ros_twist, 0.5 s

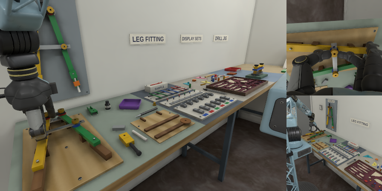R 650 502 52, 10 -2 -99, 98 -19 11, 15, tips 0 -19 157, 30 104 173, 0 19 159, -30 104 173. Camera 140 532 297, 71 -63 -33, -67 -74 -4

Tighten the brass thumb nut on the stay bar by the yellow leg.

twist: {linear: {x: 0.001, y: -0.001, z: -0.001}, angular: {x: -0.01, y: 0.00, z: -0.30}}
gripper: {position: 0.000}
thumb: {thumb_x: 0.000, thumb_y: 0.000, thumb_z: 0.000}
index: {index_x: 0.000, index_y: -0.007, index_z: 0.002}
middle: {middle_x: 0.000, middle_y: 0.000, middle_z: 0.000}
ring: {ring_x: 0.000, ring_y: 0.000, ring_z: 0.000}
